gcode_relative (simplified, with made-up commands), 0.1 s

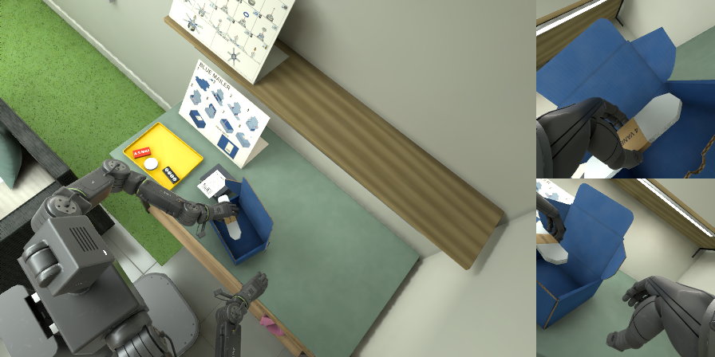R 447 -222 137, 33 19 -93, 94 1 34, 52, tips 12 7 105, 18 71 105, 3 71 105, -10 72 102, -23 74 92. L 532 29 120, 31 -11 -94, -88 34 -33, 39, tips 13 -12 105, 17 -64 106, 3 -64 105, -11 -63 102, -23 -60 92. Base. Camera 213 -323 1505, 36 25 -90, 76 -64 12

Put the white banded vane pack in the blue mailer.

T2 G91 G1 X2.4 Y-7.6 Z-12.4 A0.5 B2.6 C1.6 S24.3
